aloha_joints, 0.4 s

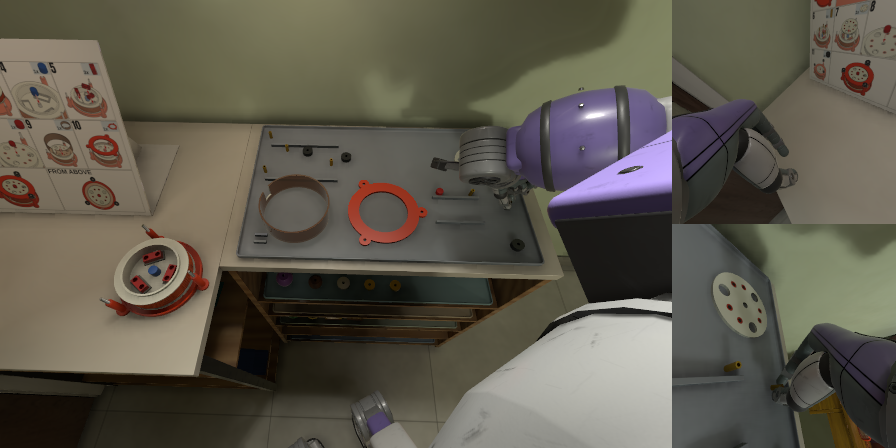R joints 52 81 -73 113 31 -95 111, 271 -505 24, -37 -22 -90, 33 -94 9, 0, tips 15 36 124, 16 54 125, 6 44 74, -10 40 65. L joints 92 67 -83 108 41 -81 93, 511 364 133, 0 0 -100, -71 -71 0, 9, tips 15 -29 124, 15 -64 125, 7 -43 74, -10 -40 66. Torso joints 463. Base. Head -29 60. Camera 130 -33 534, 44 -25 -86, -49 -87 0
[1.598, 1.163, -1.455, 1.882, 0.712, -1.407, 1.624, 0.10, 0.015, -0.029, 0.124, 0.015, -0.064, 0.125, 0.007, -0.043, 0.074, -0.010, -0.040, 0.066, 0.915, 1.409, -1.266, 1.975, 0.549, -1.659, 1.934, 0.00, 0.015, 0.036, 0.124, 0.016, 0.054, 0.125, 0.006, 0.044, 0.074, -0.010, 0.040, 0.065, 0.463, 0.000, 0.000, 0.000, -0.510, 1.041]

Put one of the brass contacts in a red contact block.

[1.598, 1.164, -1.455, 1.882, 0.713, -1.407, 1.623, 0.09, 0.015, -0.029, 0.124, 0.015, -0.064, 0.125, 0.007, -0.043, 0.074, -0.010, -0.040, 0.066, 0.948, 1.462, -1.224, 2.057, 0.597, -1.719, 1.902, 0.00, 0.016, 0.044, 0.122, 0.017, 0.048, 0.123, 0.006, 0.044, 0.069, -0.010, 0.040, 0.061, 0.463, 0.000, 0.000, 0.000, -0.511, 1.040]
